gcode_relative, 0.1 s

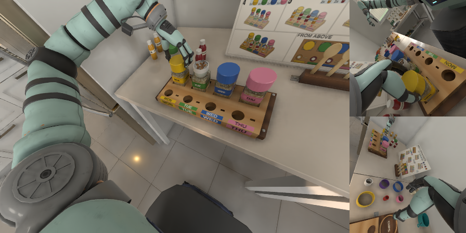R 505 -503 1091, 0 0 -100, 68 74 0, 64, tips 12 1 105, 18 78 105, 4 78 105. L 542 265 912, 1 -1 -100, 3 100 -1, 54, tips 12 -5 104, 18 -72 105, 3 -72 105. Base. Head 33 40. Camera 252 46 1150, 35 42 -84, 51 -84 -20

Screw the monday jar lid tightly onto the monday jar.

T1 G91 G1 X0.0 Y0.0 Z0.0 A0.0 B0.0 C0.0 S64.1
T2 G91 G1 X0.0 Y0.0 Z0.0 A0.0 B0.0 C0.0 S58.7
T2 M100 (thumb) 0.0 1.7 0.0
T2 M100 (index) 0.0 -1.6 0.0
T2 M100 (middle) 0.0 -1.5 0.0
